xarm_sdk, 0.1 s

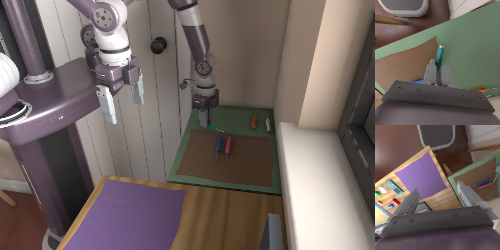R 353 -46 1021, 0 0 -100, 0 100 0, 94. L 409 284 806, 0 1 -100, 18 98 1, 14. Base. Camera 803 -486 1371, -44 71 -55, 86 50 -3
right.set_servo_cartesian([352.7, -45.9, 1021.3, -179.9, -0.1, -180.0])
right.set_gripper_position(850)
left.set_servo_cartesian([408.6, 284.1, 806.1, 179.6, 0.1, 169.8])
left.set_gripper_position(127)
base.move(0.0, 0.0, 0.0)

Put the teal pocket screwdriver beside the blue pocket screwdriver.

right.set_servo_cartesian([352.8, -45.9, 1021.3, -179.9, -0.1, -180.0])
left.set_servo_cartesian([427.0, 262.5, 809.0, 179.7, 0.1, 147.3])
left.set_gripper_position(82)
base.move(0.1, 0.0, 0.0)
